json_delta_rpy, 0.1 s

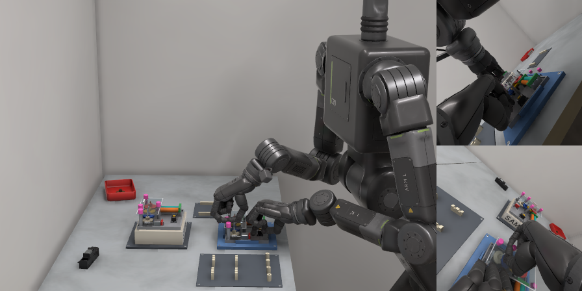R 335 -82 46, 7 -1 -100, 98 -16 7, 0, tips 19 40 104, 20 51 105, 7 45 63, -10 44 56, -22 42 51. L 265 -61 29, 52 -25 -82, -64 53 -56, 0, tips 21 -44 80, 18 -47 124, 6 -44 74, -10 -40 66, -22 -39 59. Base. Camera 615 1689 762, -14 -95 -27, -99 14 0

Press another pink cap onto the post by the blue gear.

{"right": {"position": {"x": 0.5, "y": 1.7, "z": 2.9}, "rotation": {"roll": 0.2, "pitch": -0.1, "yaw": 0.2}}}
